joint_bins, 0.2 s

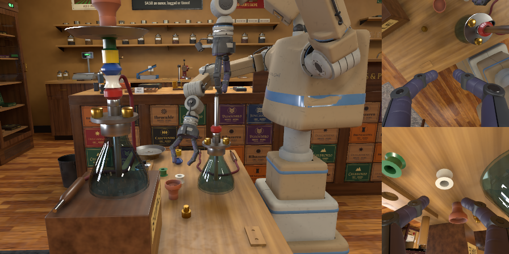R joints 80 13 -100 83 -46 -13 3, 453 -3 84, 23 44 -87, -88 48 1, 49, tips 0 -33 146, 0 33 146. L joints 151 25 -119 115 -67 47 -121, 327 206 384, 0 0 -100, -45 -89 0, 22, tips 0 20 146, 0 -19 147. Torso joints 438. Base. Camera 444 1052 462, -3 -97 -22, -100 3 -1

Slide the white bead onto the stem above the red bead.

127 128 128 127 128 126 128 100 128 128 128 128 128 128 128 128 128 128 128 128 128 46 128 128 128 128 128 128 128 128 128 128
